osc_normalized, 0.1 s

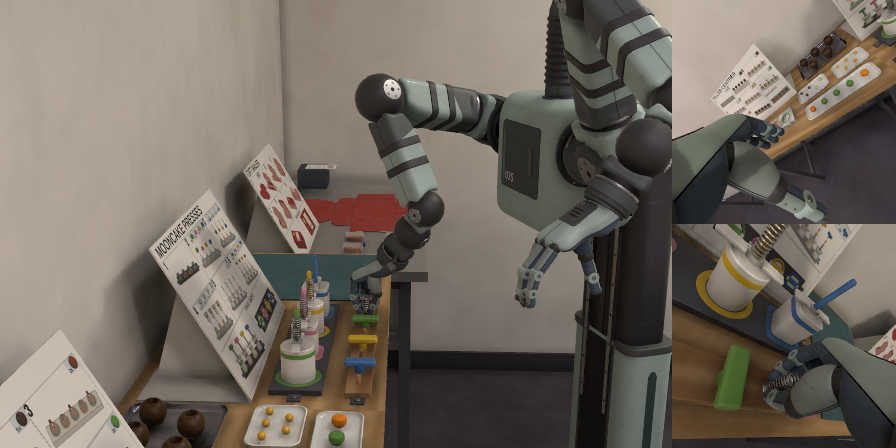R 371 -165 18, 0 0 -100, 66 -75 0, 8, tips 13 28 104, 20 49 105, 5 48 106, -8 34 54. L 307 471 273, 0 0 -100, -100 0 0, 81, tips 13 10 103, 18 -89 104, 3 -89 105, -11 -90 102. Base. Camera 805 1329 625, -23 -94 -26, -97 25 -2

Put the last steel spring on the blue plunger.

[0.003, -0.001, 0.027, 0.000, 0.000, 0.000, 1.00, -0.002, -0.006, 0.001, 0.000, 0.000, 0.000, 0.000, 0.000, 0.000, 0.000, 0.000, -0.009, 0.000, 0.000, 0.000, 0.000, 0.000, 0.000, -1.00, 0.000, 0.000, 0.000, 0.000, 0.000, 0.000, 0.000, 0.000, 0.000, 0.000, 0.000, 0.000, 0.000, 0.000, 0.000]
